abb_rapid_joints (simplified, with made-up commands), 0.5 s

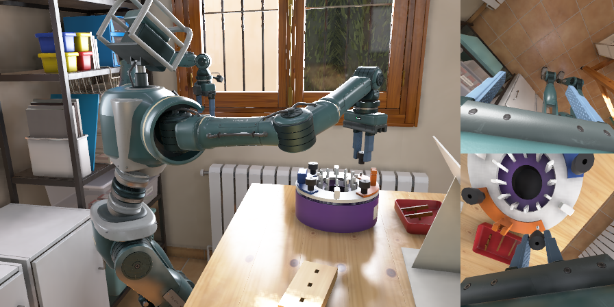R joints 97 59 -79 74 -91 109 -165, 503 -426 155, -2 0 -100, -2 100 0, 25. L joints -20 124 31 111 122 -85 35, 384 325 186, 0 0 -100, 0 -100 0, 110. Torso joints 391. Base. Camera -310 -1176 465, 46 85 -27, 88 -48 -3
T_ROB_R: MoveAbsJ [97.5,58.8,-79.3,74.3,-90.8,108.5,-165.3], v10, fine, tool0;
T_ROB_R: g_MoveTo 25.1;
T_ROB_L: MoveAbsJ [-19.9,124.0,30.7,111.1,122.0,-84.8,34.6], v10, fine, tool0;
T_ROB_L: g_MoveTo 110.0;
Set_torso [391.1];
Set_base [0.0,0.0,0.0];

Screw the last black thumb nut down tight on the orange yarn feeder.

T_ROB_R: MoveAbsJ [97.0,59.0,-79.4,74.6,-90.8,108.0,-165.7], v10, fine, tool0;
T_ROB_R: g_MoveTo 19.1;
Set_base [-0.1,0.0,0.0];
